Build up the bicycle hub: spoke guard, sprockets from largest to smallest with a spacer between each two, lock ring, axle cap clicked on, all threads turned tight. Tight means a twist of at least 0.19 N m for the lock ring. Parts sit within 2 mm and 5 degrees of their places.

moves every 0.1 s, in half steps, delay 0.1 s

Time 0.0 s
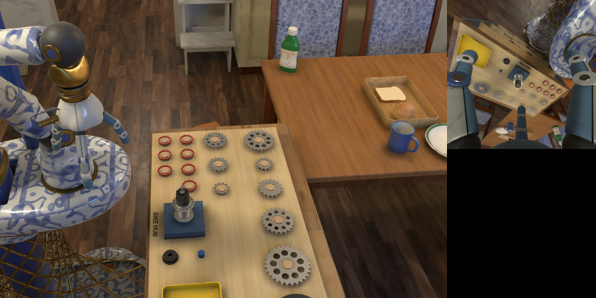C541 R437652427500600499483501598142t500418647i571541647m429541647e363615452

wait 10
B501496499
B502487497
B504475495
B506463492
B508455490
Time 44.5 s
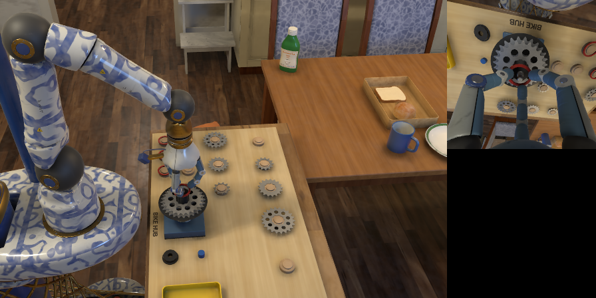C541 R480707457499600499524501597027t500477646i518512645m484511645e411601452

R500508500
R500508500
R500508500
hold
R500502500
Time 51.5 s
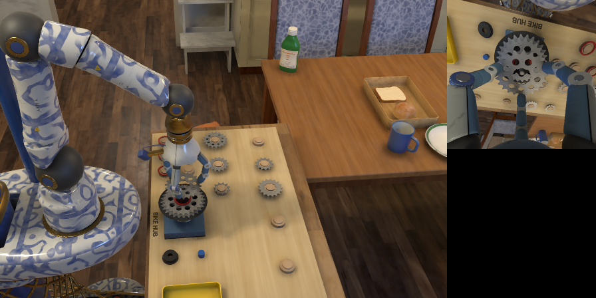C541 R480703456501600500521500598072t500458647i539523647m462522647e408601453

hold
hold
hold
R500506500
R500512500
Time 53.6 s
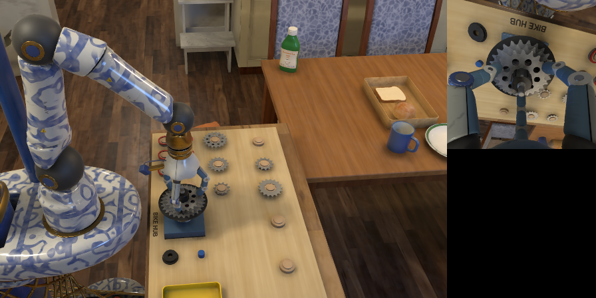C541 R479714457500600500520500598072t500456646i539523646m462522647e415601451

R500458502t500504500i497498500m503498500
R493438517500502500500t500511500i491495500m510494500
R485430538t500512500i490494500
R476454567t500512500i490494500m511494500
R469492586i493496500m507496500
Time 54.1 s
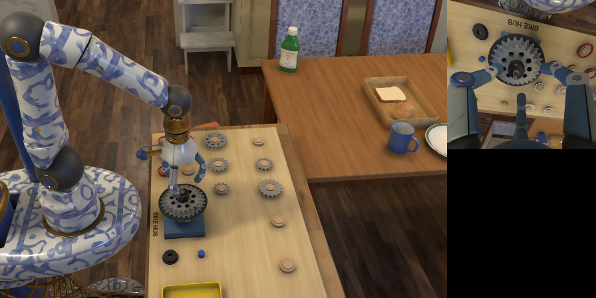C541 R478702460501600500521500598063t500461647i535520647m465520647e406601453

R467522594t500504499i495497499m506497498
R467540594t500501500i499499500m502499500
R466552589i499500500m501499500
R469560586t500506499i493496498m507496498
R469566582502502500500t500501500i499499500m501499500
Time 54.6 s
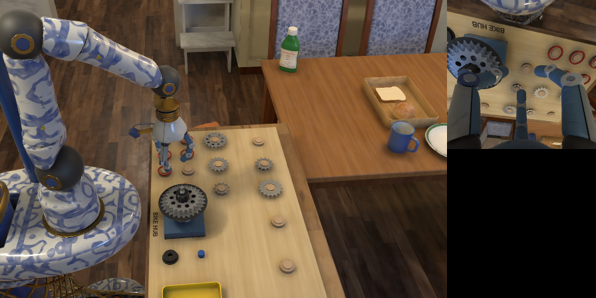C541 R469708484500600499521501598048t500468646i529516646m473516646e407601455

R472570576t500502500i498499500m503499500
R476570567t500506499i493496498m507496498
R480566557t500501500i499500500m501500500
R485554540t500505499i493496498m506496498
R490540523t500497501i503502502m495503502
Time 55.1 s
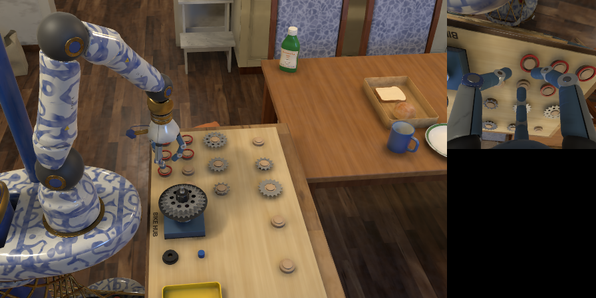C541 R462725502500600500522500598034t500474646i522513645m480512645e427604458

R496520509
R500506502500500500500
R500500500
hold
R500504500
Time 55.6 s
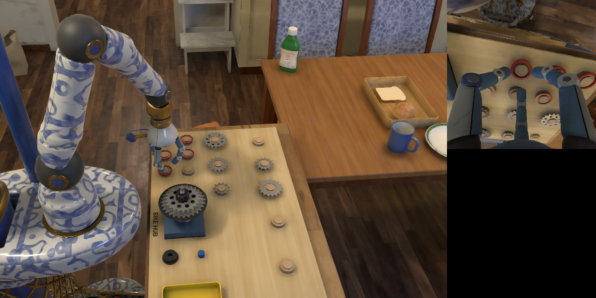C541 R461730505500600500522500598041t500471646i524514647m475514647e433606460

R500522498
R498540498
R498530500
R498510500
hold
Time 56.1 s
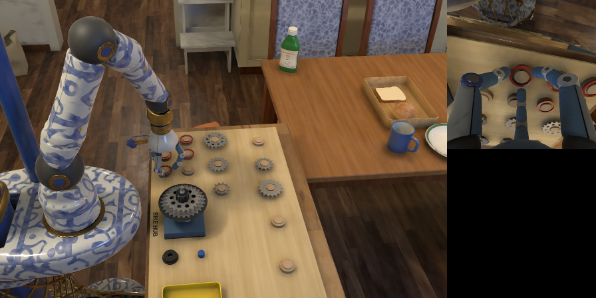C541 R460736505500600500522500598041t500471646i525514647m475515647e437608462

Rt500503500i497498500m503498500
Rt500505500i495497500m505497500
R500500500
Rt500502500i498499500m502499500
Rt500503499i495497498m505497498
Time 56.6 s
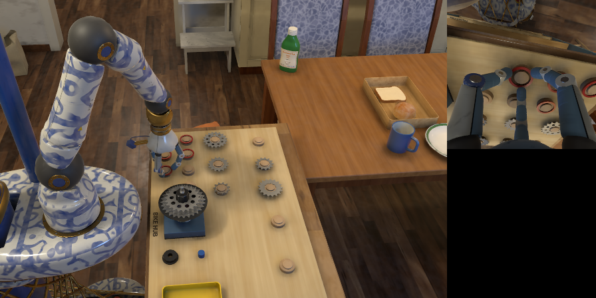C541 R460736505500600500522500598035t500474647i522513647m478513647e437608462

Rt500505498i492495497m507496497
hold
Rt500505498i493496497m507496497
Rt500504499i493496497m507496497
Rt500505499i492496497m508495497
Rt500506498i491495496m509495496
R500498498t500507498i490494496m510494496
R500482498t500507497i489494495m511494495
R503460494
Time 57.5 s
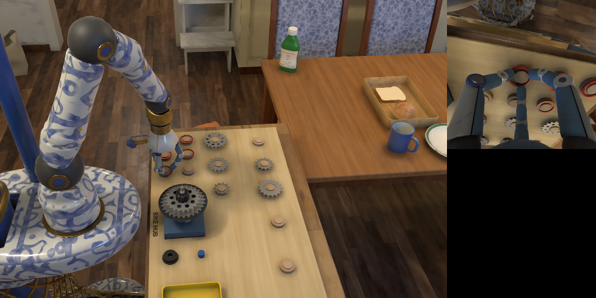C541 R460736505500600500522500598028t500478646i519510646m481511646e437607462

R508434477500502500500
R516418458
R521416441
R526422432
R530428424
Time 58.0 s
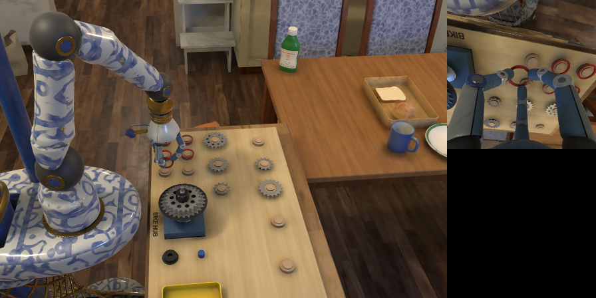C541 R463719497501600500523500597027t500477646i518510646m482512646e419602456

R531434418
R531440414500500500500
R532446410
R535458407
R535470405498502502500
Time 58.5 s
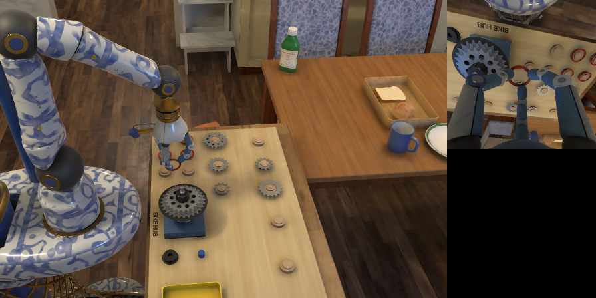C541 R472702476500600501523499597027t500477646i518510646m482512646e402601455

R531498416
R524524435
R515538462
R505536485
R500522498
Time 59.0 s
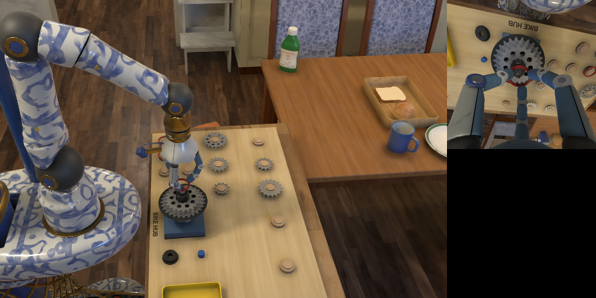C541 R479703458499600500523500597027t500477646i518510646m482512646e408601453

R500508500
hold
hold
R500506500
R500510502
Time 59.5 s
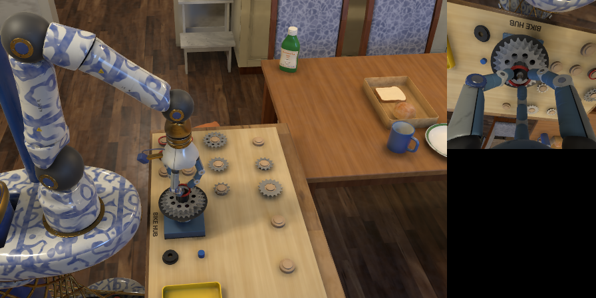C541 R479706457500600500523500597027t500477646i518510646m482512646e410601452

R500510502
R500508500
R500508500
R500506500
R500504500
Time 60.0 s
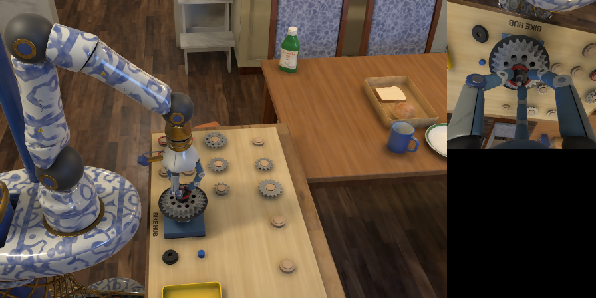C541 R479709457500600500523500597027t500477646i518510646m482512646e411601452

hold
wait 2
Rt500507497i491495496m508494496
R500502500t500502499i498499498m502497498
Rt500496500i505503500m496501500
R500498500t500496501i505503501m495501501
